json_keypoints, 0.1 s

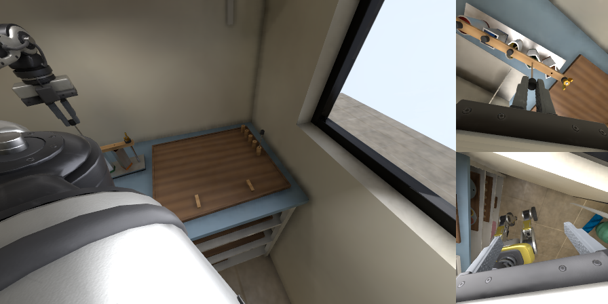R 248 -206 407, 0 0 -100, 0 -100 0, 110. L 85 715 256, -1 -2 -100, 99 -14 -1, 14. Base. Head 43 44. Camera 100 56 536, 53 49 -69, 68 -73 0
{"right": {"points": [248.2, -206.3, 526.7, 248.3, -141.3, 406.7, 248.2, -271.3, 406.7]}, "left": {"points": [86.8, 717.3, 375.8, 102.4, 712.3, 255.6, 68.4, 717.2, 255.9]}, "base": [0.0, 0.0, 0.000], "head": [0.751, 0.760]}

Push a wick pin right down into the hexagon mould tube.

{"left": {"points": [86.8, 717.3, 358.8, 98.5, 712.8, 238.7, 72.3, 716.6, 238.9]}, "base": [0.1, -0.1, 0.000]}
